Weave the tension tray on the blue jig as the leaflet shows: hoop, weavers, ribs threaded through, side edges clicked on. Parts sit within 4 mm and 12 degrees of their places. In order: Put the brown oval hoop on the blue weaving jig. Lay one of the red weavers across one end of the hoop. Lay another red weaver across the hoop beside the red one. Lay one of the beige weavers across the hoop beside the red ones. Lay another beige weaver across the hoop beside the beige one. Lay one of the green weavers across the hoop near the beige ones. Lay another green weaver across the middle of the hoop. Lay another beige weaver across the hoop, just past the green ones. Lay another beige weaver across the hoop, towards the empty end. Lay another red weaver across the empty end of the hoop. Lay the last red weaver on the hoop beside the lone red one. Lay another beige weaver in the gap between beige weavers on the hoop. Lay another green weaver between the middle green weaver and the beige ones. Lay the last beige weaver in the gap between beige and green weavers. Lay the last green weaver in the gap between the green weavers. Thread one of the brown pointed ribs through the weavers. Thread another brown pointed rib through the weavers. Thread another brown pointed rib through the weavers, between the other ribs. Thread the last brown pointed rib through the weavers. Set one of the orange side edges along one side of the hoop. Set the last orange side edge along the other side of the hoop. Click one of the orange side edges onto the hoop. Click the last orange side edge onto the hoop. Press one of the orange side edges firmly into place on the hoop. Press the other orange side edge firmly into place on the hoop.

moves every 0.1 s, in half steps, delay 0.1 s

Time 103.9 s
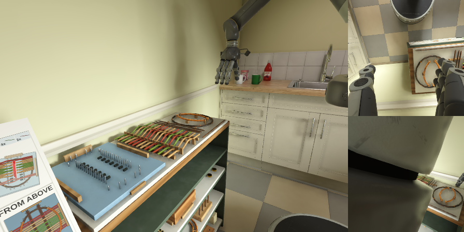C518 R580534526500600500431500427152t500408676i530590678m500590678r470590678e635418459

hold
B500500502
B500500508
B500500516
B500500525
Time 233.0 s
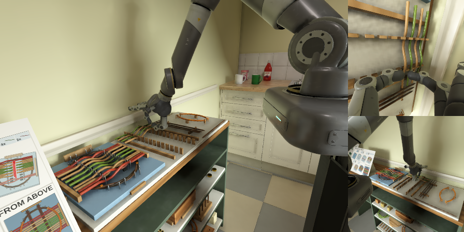C518 R469580467457583535430444545006t500484658i530624657m500514660r470624657e545435426

R483530507e483532517
R487520507e490520510
R494510502500500500500e496510505
hold
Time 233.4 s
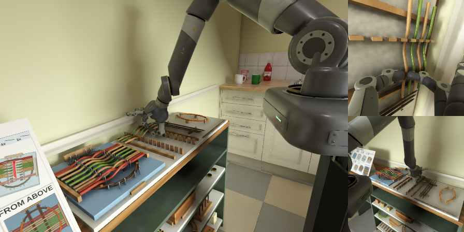C518 R466587468457583535430444545006t500484658i530624657m500514660r470624657e541442430

hold
hold
hold
Rt500505500m500495500
hold
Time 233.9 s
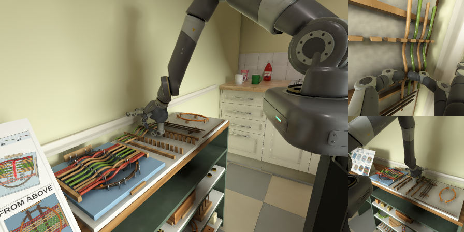C518 R466587468457583535430444545006t500484658i530624657m500514660r470624657e541443430

Rt500505500m500495500
Rt500500499m500498498
Rt500502498i500498502m500494496r500496503
Ri500495504r500493506
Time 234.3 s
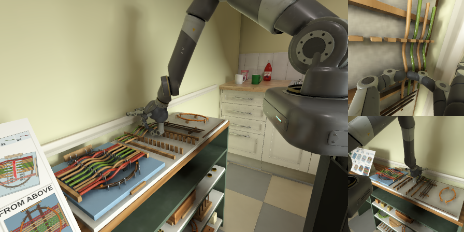C518 R466586468457583535430444545001t500487659i530624657m500512661r470624657e541442430

Rt500503498i500494505r500492506
Ri500495504r500493505
Ri500494505r500493505
Ri500494504
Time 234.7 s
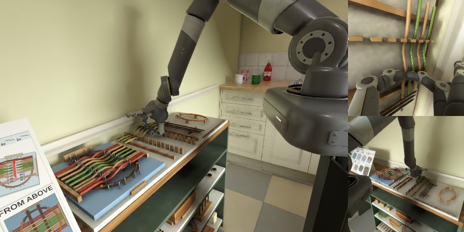C518 R466586468457583535430444545000t500487658i530619662m500511660r470616664e541442430

R500498500i500496503r500496503
R500490500
R500478500t500503498i500496502m500494498r500497502
R502468499t500504497i500496503m500494497r500495503
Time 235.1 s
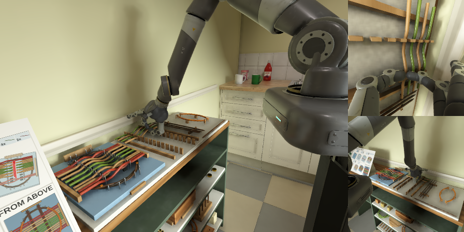C518 R466586468457583535430444545000t500487658i530613666m500511660r470611667e541442430

R508466494i500494504m500493496r500494504
R520474486t500505497i500493504m500492496r500493504
R532484479i500495503r500492504
R540496474i500494503r500493504
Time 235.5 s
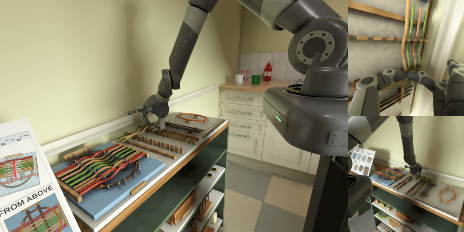C518 R467580467457583535430444545000t500487658i530608670m500510660r470606670e544436426

R537508473i500494503r500494503
R523518484
R510522493i500494503r500496502
hold
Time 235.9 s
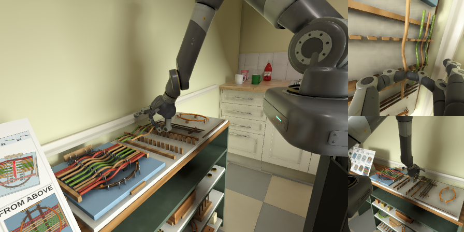C518 R475580462456583536430444545000t500487658i530600674m500510660r470597675e548435428

R500504500
hold
hold
R500508500
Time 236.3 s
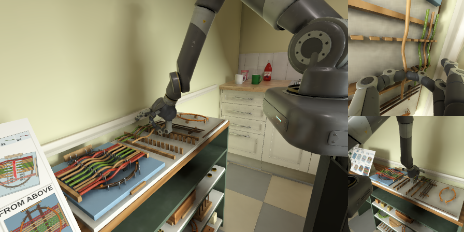C518 R475582461457583535430444545000t500487658i530596676m500510660r470595676e548436429

R500516500500500503500
R498518501
R500516500
R500508500
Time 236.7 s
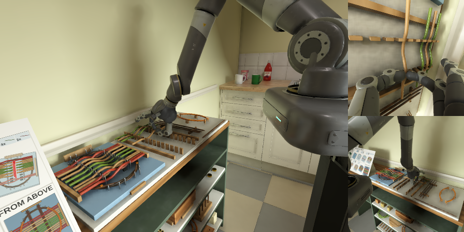C518 R475585462456582535431444545000t500487658i530596676m500510660r470595676e548439432

hold
hold
Rt500504497i500499500m500494497
Rt500501499m500498499
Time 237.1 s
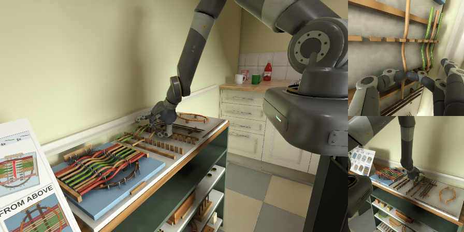C518 R475586462456582535431443545000t500487658i530596676m500510660r470595676e548440432

Rt500499500i500501500m500501500
Rt500498500i500501500m500502500
Rt500497500m500503500
Rt500498500m500502500
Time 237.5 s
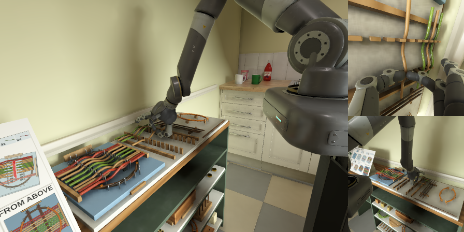C518 R475586462456582535431443545002t500486658i530596676m500511660r470595676e548440432

Ri500513493r500514493
Ri500517490r500519489
Ri500520487r500518489
R505492497i500515489r500515489
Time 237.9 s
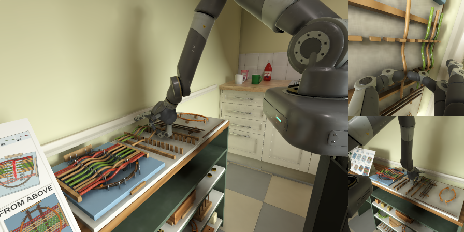C518 R475586462456582535431443545005t500484658i530609669m500513660r470609669e548440432

R508488494499500496500i500512491r500512491
R505490497493500487500i500507494r500509493e476476460
R499496498489500481500i500504497r500505496e454476442
R494498499489502481500r500502498
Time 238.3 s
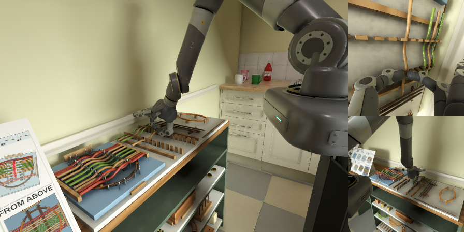C518 R477584461459585534429447546005t500484658i530624658m500513660r470623659e546437428

R494498499491502484500i500504496
R494498499492500486500i500503497
R496498501492500486500
R496498501492502486500i500503497
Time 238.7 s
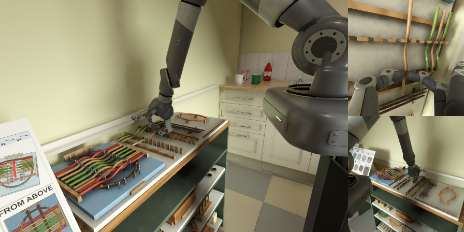C518 R476584461470592527423460550005t500484658i530622659m500513660r470624657e533434413

R494498499492502486500
R496500501490502483500i500504496e444528439
R497502502488502479500
R497506502489502481500
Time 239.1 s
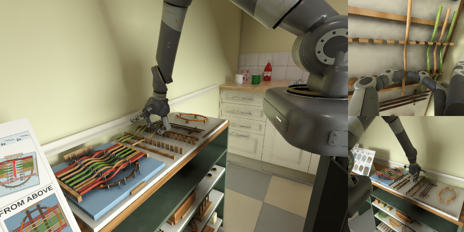C518 R475584460481596520420473553005t500484658i530622659m500513660r470625657e520438398

R497514500
R500516500499500496500
R501510502
hold
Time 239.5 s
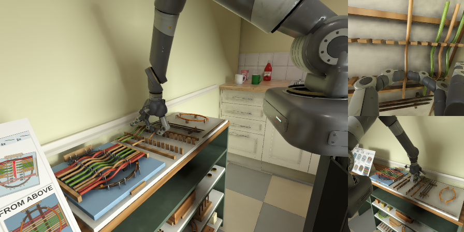C518 R475586461490598515418483555005t500484658i530622659m500513660r470625657e513444394

hold
hold
hold
Rt500505500i500503498m500495500
hold
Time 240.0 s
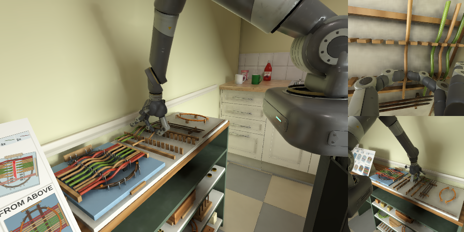C518 R475587461490598515418483555005t500484658i530622659m500513660r470625657e513444394

Rt500500499m500499499
Rt500501498i500499501m500496497r500498502
Rt500502497i500494505m500495496r500493506
Rt500503498i500493506r500493506
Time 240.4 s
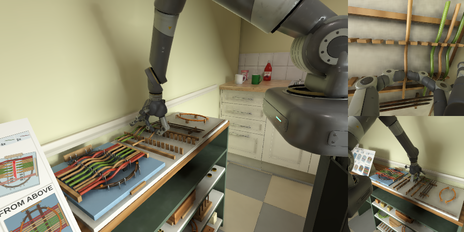C518 R475587461490598516418483555003t500486658i530624657m500512660r470624657e513444394

Ri500493506r500493506
Ri500493505r500494505
Ri500496503m500496499
Rr500499501
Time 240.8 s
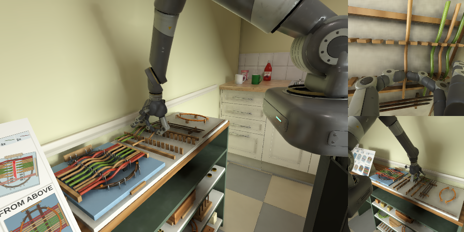C518 R475587461490598516418483555001t500486657i530616664m500511659r470616664e513444394

R502494499i500497502r500501499
R500484500
R500470500
R500454500t500503498i500496502m500495497r500501499
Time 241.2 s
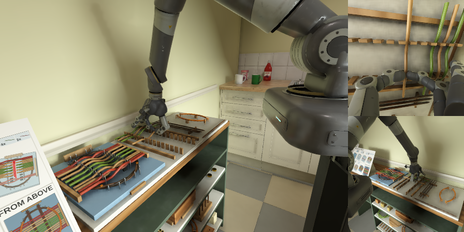C518 R475585461490598516418483555001t500486657i530612667m500511660r470613666e514443393

R496444491t500504498i500495503m500494497r500501499
R481442474i500493504m500493497r500500499
R465454454t500505498i500492505m500492496r500500499
R451476435502500499500i500492504r500501500e488496432
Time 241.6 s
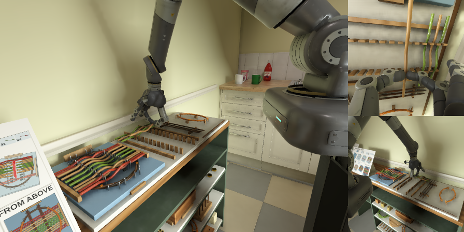C518 R473574458489598516418483555001t500486657i530606670m500511660r470609670e517436387

R441492422503500500500i500493503r500502499e480506428
R438500414503500500500
R438500414503500500500i500496502r500499500
R437502412503500500500
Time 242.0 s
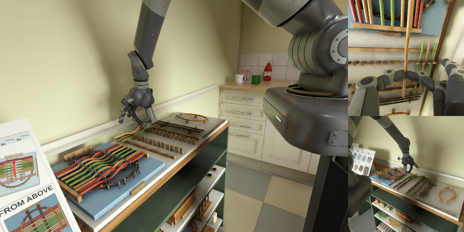C518 R461571442489598517418482555001t500487658i530597675m500510660r470609670e514436373

R435502413
R435502413503500500500r500495503
R439502416r500493504
R438502414
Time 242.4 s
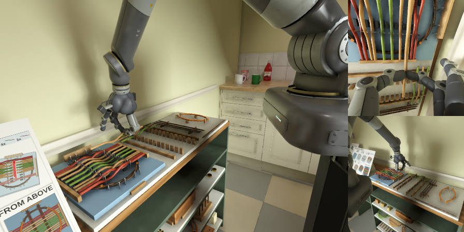C518 R447571422489598519419480555001t500487658i530595676m500510660r470606671e511441358

R444506422503498500500
R453518438e486536453
R468528459r500498501
R486532480
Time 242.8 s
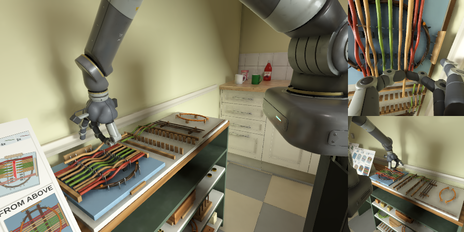C518 R436572407489597520418480554001t500487658i530595676m500510660r470600674e508448346

R497526495
R500512500
hold
hold
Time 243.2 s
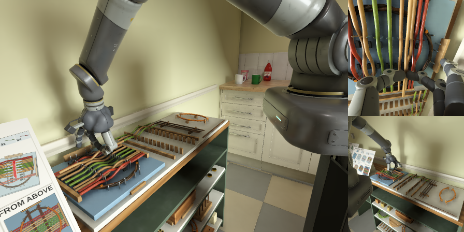C518 R433578403489597521418480554001t500487658i530595676m500510660r470599675e506452345

hold
hold
R500510500502502499500
R500520500505502497500
R498522497505500497500
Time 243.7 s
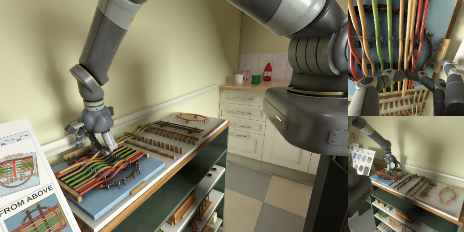C518 R433579403489597521418479554001t500487658i530595676m500510660r470599675e506452344

R497516495503500498500
R497508495
R495502493
hold
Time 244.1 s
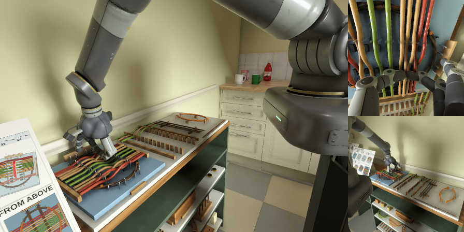C518 R432582402491597523418480554001t500487658i530595676m500511660r470599675e504457342

R499500498
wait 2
Rt500503499m500496498
Rt500500501m500499500
Rt500498500m500502500
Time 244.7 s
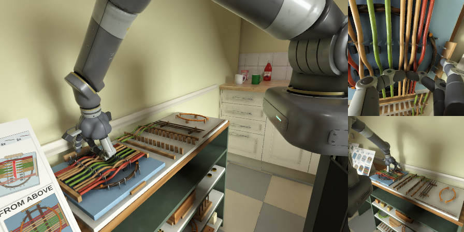C518 R432583402491597523418480554001t500487658i530595676m500511660r470599675e504457342

hold
hold
Ri500515492m500502500r500513492
Ri500517491m500501500r500519488
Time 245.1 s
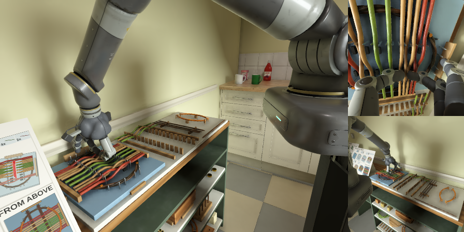C518 R431583401491597523418480554004t500485658i530595676m500512660r470599675e504457342

Ri500519488r500520486
R500494500i500516489r500513490
R500480500i500513490r500508493
R502464503r500505496
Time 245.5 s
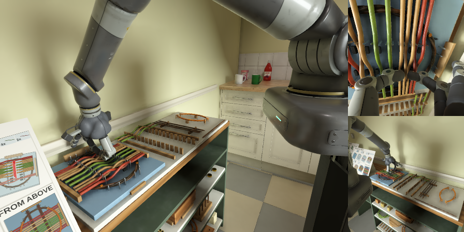C518 R431582401491597524418480554005t500485658i530619662m500513660r470620661e504457342

R507454510501500502500i500503497
R516456526501500504500i500504496
R529470548503498508500
R539486565504498509500
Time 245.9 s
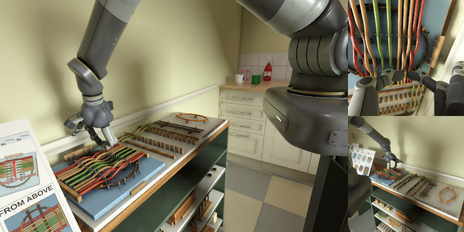C518 R433573404490597524418478553005t500485658i530621660m500513660r470624657e508450343

R544494572504498512500
R546496578505498514500r500500499
R552496586505500514500
R553498585505500514500r500501499
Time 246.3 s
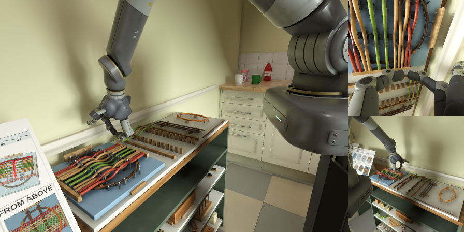C518 R444571422479594527420467551005t500485658i530622660m500513660r470623658e512440353

R548498577507498513500e526466577
R543498570505498511500e527470579
R539498561503500510500
R532498555501500509500
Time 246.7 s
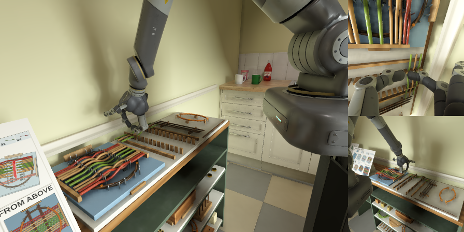C518 R453571437471591531423459549005t500485658i530622660m500513660r470625656e517432370

R530498552503498508500
R529498548503500508500
R532498548503500508500
R532498551504498509500
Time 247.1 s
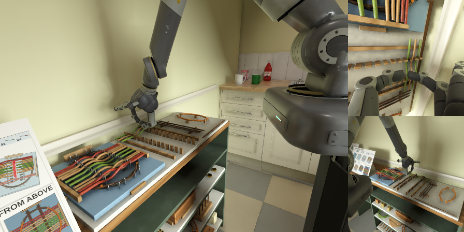C518 R460570450465588533426453547005t500485658i530622660m500513660r470625657e526428389

R529498551503500510500e551496582
R525506556501500509500e545508576
R522518561501498509500e542520586
R505536555503498508500
